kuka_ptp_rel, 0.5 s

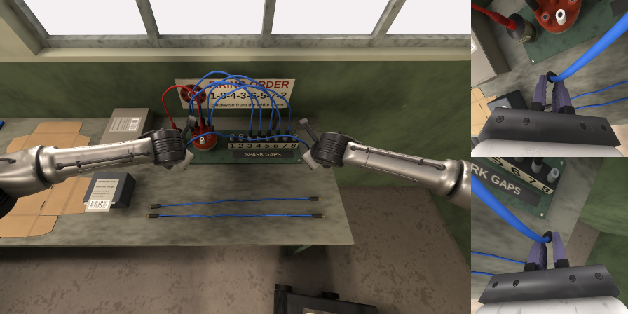R joints 84 46 -105 101 51 -64 31, 596 -262 135, 48 -11 -87, 52 -77 38, 14. L joints 86 38 -104 105 55 -73 39, 575 176 163, 44 9 -89, -52 -79 -34, 14. Torso joints 394. Base. Head 0 58. Camera 229 0 709, 53 0 -85, 0 -100 0

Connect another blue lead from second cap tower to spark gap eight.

R: PTP_REL {A1 -3.07, A2 -4.80, A3 5.93, A4 -17.28, A5 14.07, A6 11.77, A7 2.83}
R: GRIP(0.0)
L: PTP_REL {A1 -4.83, A2 -1.61, A3 7.46, A4 -12.78, A5 5.03, A6 11.80, A7 7.01}
L: GRIP(0.1)
SET_torso({t1 -1.5})
